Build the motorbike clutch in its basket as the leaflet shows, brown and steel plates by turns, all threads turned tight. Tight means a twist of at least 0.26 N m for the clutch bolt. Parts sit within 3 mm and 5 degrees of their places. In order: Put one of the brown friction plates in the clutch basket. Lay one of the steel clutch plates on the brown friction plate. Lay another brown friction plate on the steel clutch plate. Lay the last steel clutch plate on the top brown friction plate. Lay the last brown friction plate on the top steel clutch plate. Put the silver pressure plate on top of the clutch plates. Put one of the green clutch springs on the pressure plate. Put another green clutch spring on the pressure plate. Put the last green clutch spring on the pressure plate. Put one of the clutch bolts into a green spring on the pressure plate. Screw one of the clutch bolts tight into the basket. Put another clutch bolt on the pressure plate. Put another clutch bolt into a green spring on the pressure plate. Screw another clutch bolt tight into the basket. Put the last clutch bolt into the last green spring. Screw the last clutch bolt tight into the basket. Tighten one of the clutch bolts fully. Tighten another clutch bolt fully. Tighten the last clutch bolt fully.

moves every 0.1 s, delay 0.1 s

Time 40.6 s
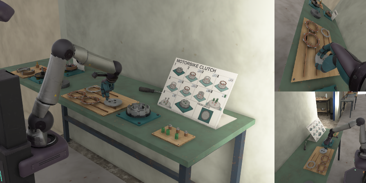C521 R454677699497600503458496591030t515524624i524569625m506569625r490540566l479539560e419588611

R461512532498470497500t500503500i500498500m500498500r500500499l500500499
R468517527499479498500t500506499i500496500m500496499r500500498l500501498
R474521521t500499500i500501500m500501500r500500501l501500500
R482520514500495500500i500501500r500500501
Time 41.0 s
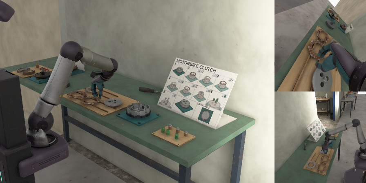C521 R441681709500600500431500573021t515530623i524566625m506565624r490540564l479539558e427593620

R488517509
hold
R497506502
hold
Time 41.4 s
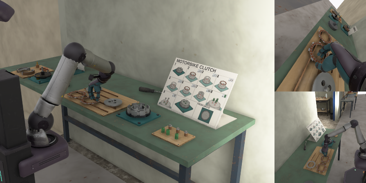C521 R438686713500600500429500571026t515527624i524567625m506568625r490540566l479539559e429595623

hold
hold
R500506499
R500511499
R500515499
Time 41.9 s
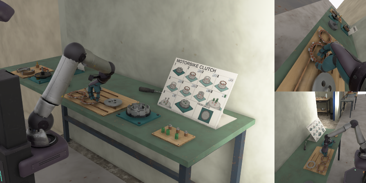C521 R438686713500600500429500571026t515526624i524567625m506568625r490540566l479539559e429595624

R500515500
R500511500
hold
hold
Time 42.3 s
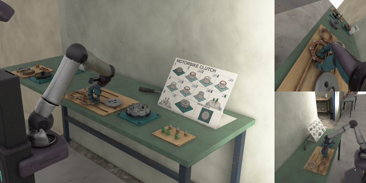C521 R438691713500600500430500571026t515526624i524567625m506568625r490540566l479539559e431596625

Rt500504500i500496500m500496500
hold
Rm500496500
Rt500504500i500496500m500495500
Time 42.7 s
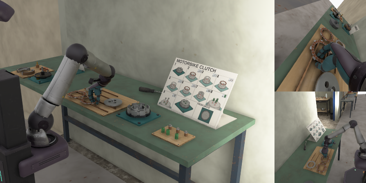C521 R438691713500600500430500571022t515528624i524565625m506565625r490540566l479539559e431596625

Ri500496500
Rt500504500i500496500m500495500
Rt500504500i500496500m500495500
Rt500505500i500496500m500495500
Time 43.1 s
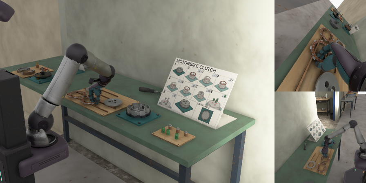C521 R438691713500600500430500571015t515530624i524560625m506560625r490540566l479539559e431596625

Rt500505500i500496500m500495500
Rt500501500i500495500m501500500
Rt500505499i500499500m500499499
Rt500511497i499497499m500496498r500500498l500500499
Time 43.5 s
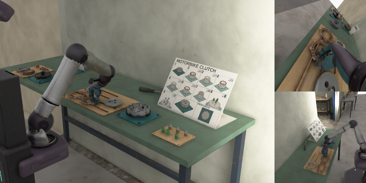C521 R438691713500600500430500571011t515531625i524557626m506557626r490540566l479539559e431596625

Rt501516495i498495498m499493497r500500497l500500497
Rt501517495i498494498l501500497
Ri499493497m499492497r500500497
Rr500500497l501501498
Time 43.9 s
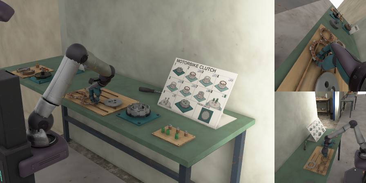C521 R438691713500600500430500571009t515533625i523556626m506557625r490540563l479539557e431596625

Rl500500498
Rr500500497l500500498
Rm500492496l500500498
Rr500501497l500501498
hold
R500501499
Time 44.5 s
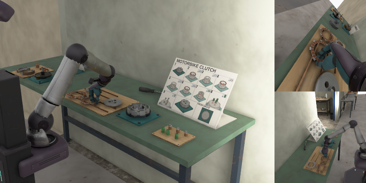C521 R438691713500600500430500571008t515533625i524556625m507556625r490540558l479540553e431596625

R500500499r500501499l500501499
R501495498
R503488497t501514496i499495498m499493497r499501499l500501499
R507480493500503499500t501512497i499496499m499494498r499501499l500501499
R514474487500506499500
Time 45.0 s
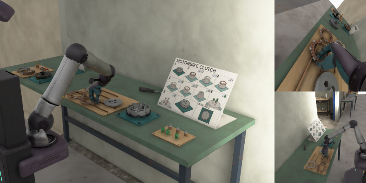C521 R438689713500600500429500571009t515533625i524556625m507556625r490541557l478541552e431596624

R525473478500512500500m499494497r500501499
R536476468500520500500m499493496r500501499
R546480460500528500500
R551484455500534500500
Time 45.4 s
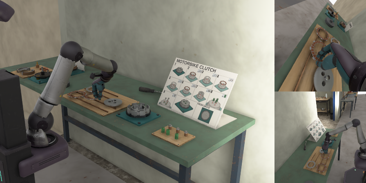C521 R445681707500600500438500578009t515533625i524557626m506557626r490542556l478542551e426592618

R555487452500537500500
R556489450500538500500
R557489450500538500500
R557488450500539500500
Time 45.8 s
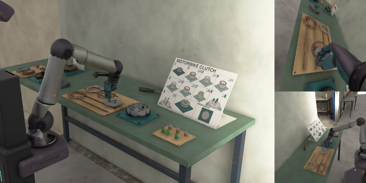C521 R462676692500600500472500596009t515533625i524557626m506557625r490543556l478542551e417588610

R556489450500538500500
R554490452500536500500
R550492455500531500500
R544496461500524499500
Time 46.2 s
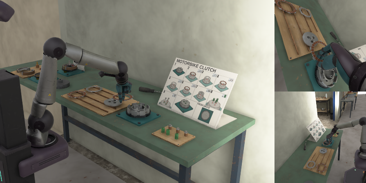C521 R480672677500600500515500599009t515533625i524557626m506557625r490543556l478542551e411586607

R536499468500516499500
R527503476500509499500
R520505482
R513505488
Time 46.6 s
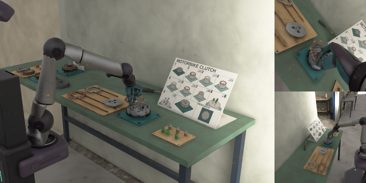C521 R493671665500600500537500593009t515533625i524557626m506557625r490543556l478542551e412586606

R508504493
hold
hold
R500501499
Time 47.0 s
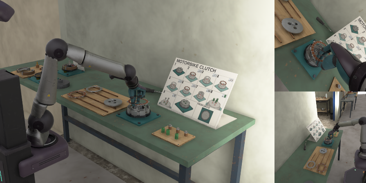C521 R497672662500600500538500593009t515533625i524557626m506557625r490543556l478542551e415587605

hold
hold
R500502500498500501500
R500503501496500502500
R501507503493501503500
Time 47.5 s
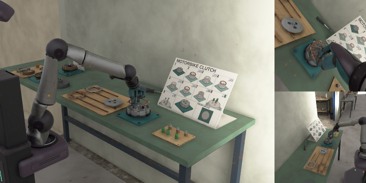C521 R497673662500600499538501593009t515533625i524557626m506557625r490543556l478542551e415587605

R501509503492501504500
R500512503
R500513501496500502500
R499512500
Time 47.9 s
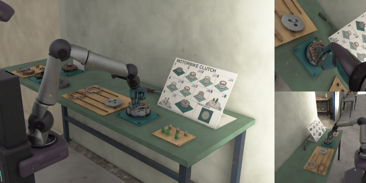C521 R497675663496600492538509592009t515533625i524557626m506557625r490543556l478542551e417588607

R499510500
hold
hold
Rt500513496i499494498m500494498
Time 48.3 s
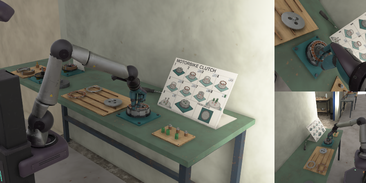C521 R497678663496599491538510592009t515533625i524557626m506556625r490543556l478542551e419588608

Rt500515495i499493497
Rt501516495m500493497
hold
Rt500508498i499496499m500496498
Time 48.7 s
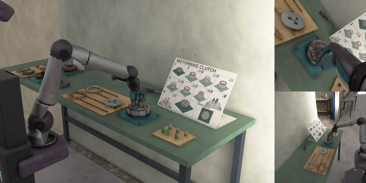C521 R497678663496600491538510592008t515533625i524556625m506556626r490543556l478542551e419588608

Rt499500500i500500501m499500500
Rt500498500i500502500m500503500
Rt500496500i500504500m500505500
Rt500494499i501511500m500511500r500499502l500499501
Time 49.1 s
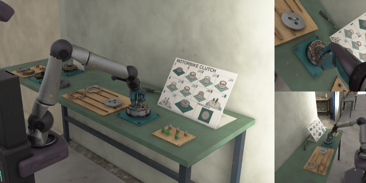C521 R497678663496600491538510592012t515530625i524557626m506556625r490543556l478542551e419588608

Ri500508500m500512500r500497503l501497503
Rt500499499m500513501r500498506l500499504
Rm500512502r500499504l500499503
R501500500t500502500m500512503r500500503l500501504
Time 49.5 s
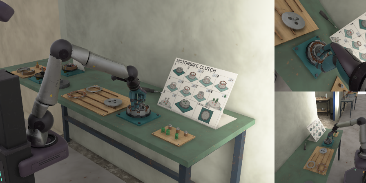C521 R497678663496599491538510592023t515526624i524566626m506561622r490540560l478540554e419588608

R501496500m500512504r500500502l501499504
R501491500m500512504r500500502l501499504
R501487500r500500502
R500487501m500507503r500500502
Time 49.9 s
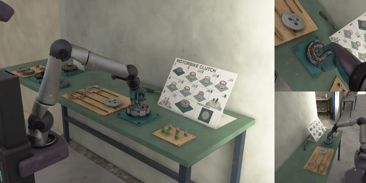C521 R497676663496599491538510592025t515527624i524566625m506569625r490540563l479539559e418588608

Rm500501501r500500502
R499496500m500494499r500500502
Rm500492498
hold
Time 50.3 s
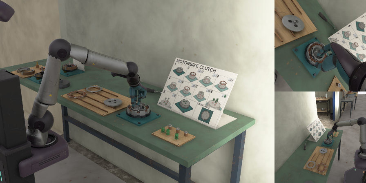C521 R497673663496599491538510592026t515527624i524566625m506571626r490540566l479539559e417587608

hold
Rt500499500i500502500m500498499
Rt500491502i499512502m499492496
Rt500477502i496525502m499481478
Rt500469500i493533499m500480462
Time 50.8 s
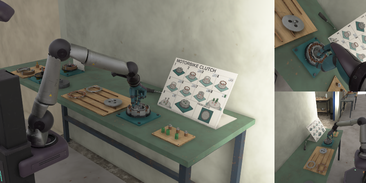C521 R497673663496599491538510592027t515525625i524569626m506564624r490540566l479539559e417587608

Rt500470497i494526497m500486461
Ri496515496
Rt500490498i497506498m501500488
Rm501500493
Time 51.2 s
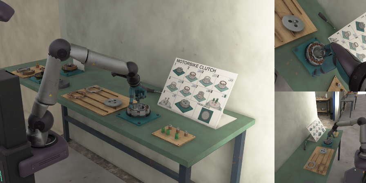C521 R497673663496599491538510592067t515491624i517603625m506543581r490540566l479539559e417587608

hold
R499500501t500510501i499494501
R495501508500497500500t500516501i500489502
R489502518500492500500t500515498i500485500
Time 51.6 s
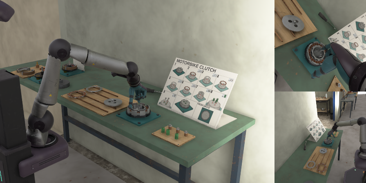C521 R497673663496599491538510592069t515490623i515604624m507543575r490540566l479539559e417587608

R479505536500485500500t500512492i500487494
R470506551500479500500t501513484i500489488
R463507563499474500500t501510486i501489484
R459508569499471499500t501511490i501490488
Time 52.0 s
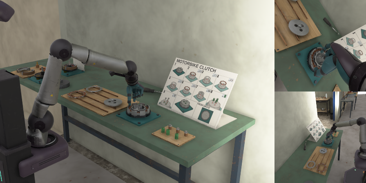C521 R492674672497599490526510596039t516510617i515585619m507543575r490540566l479539559e419588609

R457508572499470499500t501511496i501490494
R457508572500470500500t501508498i501490498
R457508572500470500500t500503499i500495500
R457508572500469500500i501495500
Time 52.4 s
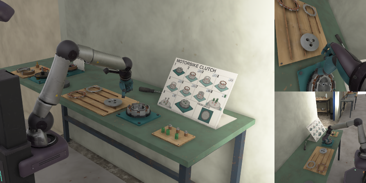C521 R479676695501599488493512599019t517523607i517572608m507543575r490540566l479539559e424591616

R457508572500469500500
R457508572500469500500t500501500
R457508572500470500500t501504500i500499500
R457508572500470499500t500501500i500498500
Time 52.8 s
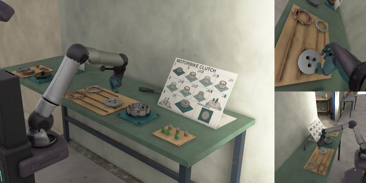C521 R465678718505599489460512591017t517524606i518567608m507543575r490540566l479539559e432598629

R457508572500470499500t500503499i500496498m500500498r500500498l500500499
R458509571499471499500t500501500i500499500m499500500r500501500l501500500
R460511566499473500500i500501500r500500501
R464513560500477500500m500500501r500500501l500500501
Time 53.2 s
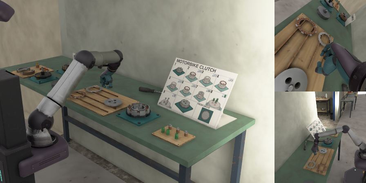C521 R451681742509599490432513572012t517527606i518564607m506543573r490540565l479539559e436612649

R471517547500484500500
R479520535501491500500i500501500
R486519522
R492515513
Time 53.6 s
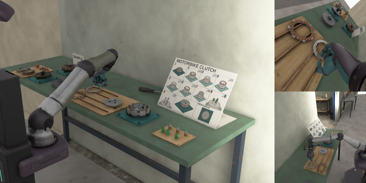C521 R441686759511599492418514556013t517527606i518566607m506543574r490540566l478539560e433629667

R495508507
hold
hold
R500500499
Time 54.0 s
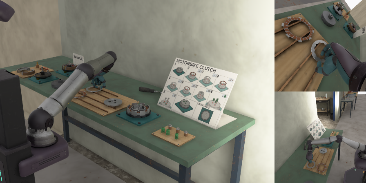C521 R439690763511599492418513555013t517527606i518567608m506543574r490540566l478539560e431633671

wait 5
R500499498
hold
hold
R500500499
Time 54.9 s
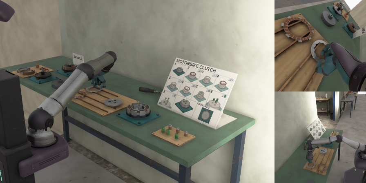C521 R439689763511599493418513555013t517527606i518567608m506543574r490540566l478539560e432633671

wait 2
R500506499
R501512499500500499500
R501516499
R501515499
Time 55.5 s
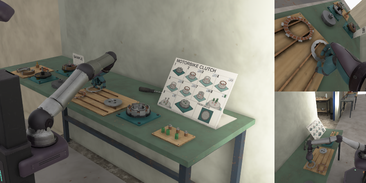C521 R439691763511599493418513555013t517527606i518567608m506543574r490540566l478539560e432633671

hold
R500505499
hold
Rt500505500i500495500
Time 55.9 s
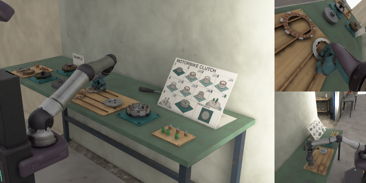C521 R439694763512599492418514555013t517527606i518567608m506543574r490540566l478539560e432634671

hold
Ri500495500
Ri501495500
Rt501501500i501495500
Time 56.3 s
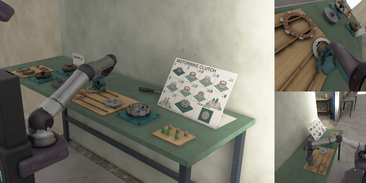C521 R439695763512599492418514555007t517531606i518562608m506543574r490540566l478539560e432634671

Rt501502500i501495500
Rt500499499i500499499
Rt500502498i500498498m500500498r500500498l501500498
Rt500505497i500495497m500500497r500500497
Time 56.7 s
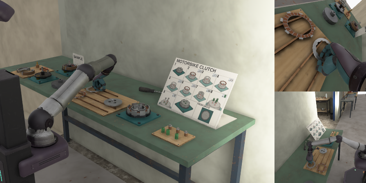C521 R439694763512599492418514555004t518532607i519559608m506543574r490540566l478539560e432634671

Ri501495497m500500497r500500497l501500497
Rt500506498i501493497m500500497r500500497l501500497
Rt500504499i501495498m500500497r500500497
Rt500502499i501496499m500500497r500500497l500500498
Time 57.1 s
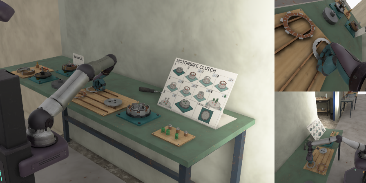C521 R439694763512599492418514555003t518533605i518558607m507543571r490540563l479539557e432634671

Rt500502499m500500497r500501498l500501498
Rm500501498
hold
hold
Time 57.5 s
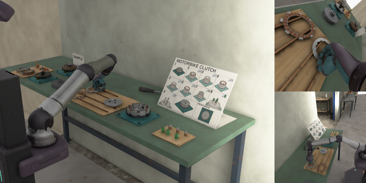C521 R439694763512599493418514555003t518534606i519558608m507544567r490541560l479540554e432634671

R500500499
R500498499
R501493497
R502486494500501500500
R506478487500504500500
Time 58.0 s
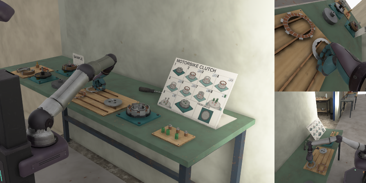C521 R439693763512599492418514555003t518533606i519558608m507544567r490541560l479540554e432633671

R511474478500507500500
R519476465501515500500
R525480454502522501500
R531485443503530500500
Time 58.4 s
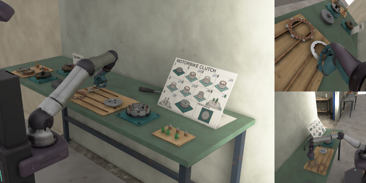C521 R443686756511599492424514563002t518534605i519558608m507544567r490541560l479540554e434625664

R533489437504534501500
R535492433504537500500
R536493432504538501500t500502499i500494496m500500499r499501499l500501499
R536494432503538500500
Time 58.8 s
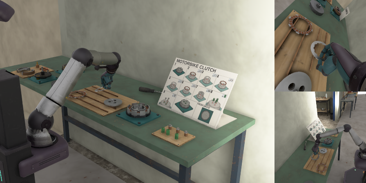C521 R454682736508599492452510587002t518534605i519558608m507544567r490541560l479540554e434606642

R536493432503538500500
R535493433503537500500t500503499i501493496m500500498r500501498l500500499
R536493433503537500500
R535493433503537501500
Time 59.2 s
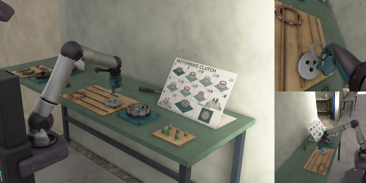C521 R466679715504600494493507600002t517534606i518558608m507544565r490542558l478541553e426593625

R536493433503538501500
R536493433503538500500
R536493433503537500500
R534493435503536500500
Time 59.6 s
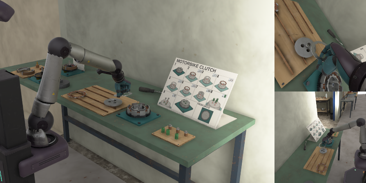C521 R478677694501600496535503594002t517534606i518558608m507544564r490542557l478541552e415587615

R532494438503533500500
R528497446503527500500
R524500454502519500500
R519503464501511500500
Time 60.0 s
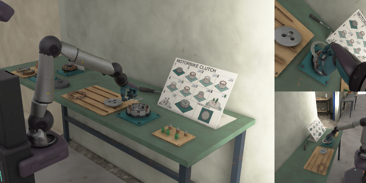C521 R488675675500600500565500576002t517534606i518558608m507544564r490542557l478541552e406585610

R515505473
R510505481
R507505488
R503503493
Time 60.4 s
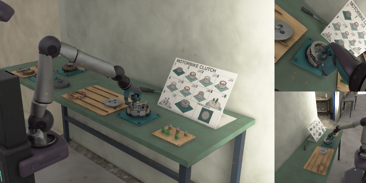C521 R493676666500600501570500571002t517534606i518558608m507544564r490542557l478541552e406585609

hold
hold
hold
hold
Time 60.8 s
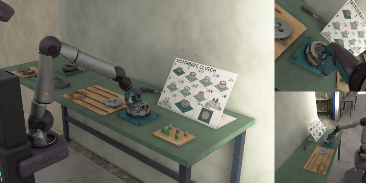C521 R494677665500600500570500571002t517534606i518558608m507544564r490542557l478541552e407585608

hold
hold
R500501501
hold
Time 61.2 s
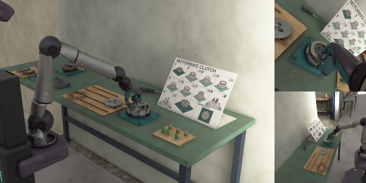C521 R494677665500600500570500571002t517534606i518558608m507544564r490542557l478541552e407585608

hold
Ri501493495l500501499
hold
hold
